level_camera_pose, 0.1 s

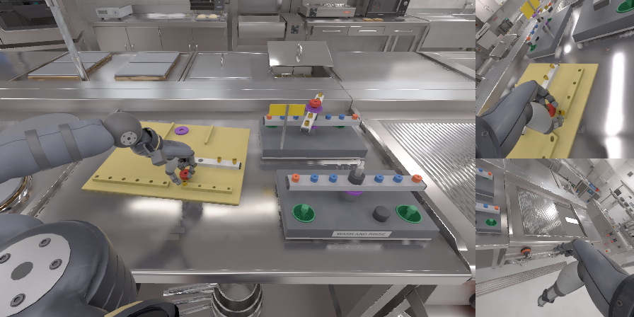R 516 148 3, 0 100 0, 66 0 75, 96, tips 15 -12 123, 21 106 124, 4 106 125, -13 107 122, -28 104 102. L -150 452 466, 0 100 0, -72 0 -70, 10, tips 15 -28 124, 16 -64 125, 6 -43 74, -10 -40 66, -21 -39 59. Base. Head 41 39. Camera 499, 0 64 77, 100 0 0
R629537251500600500566500575096t500500500i500500500m500500500r500500500l500500500 L463613367500600500428500430010t500500500i500500500m500500500r500500500l500500500 B500500500 E500500

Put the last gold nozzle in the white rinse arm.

L463615367500600500428500430006t500497500i500504500
